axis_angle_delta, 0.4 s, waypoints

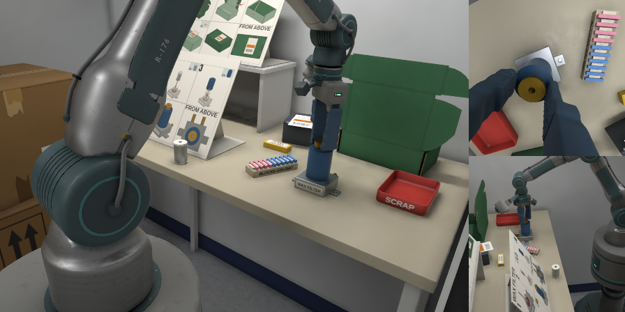R 577 -94 121, -1 0 -100, 63 78 -1, 42. Camera -201 -416 432, 74 54 -41, 60 -80 3

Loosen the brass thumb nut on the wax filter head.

position: 0.7 -1.7 0.0; rotation: -0.01 0.00 -1.00 56.7
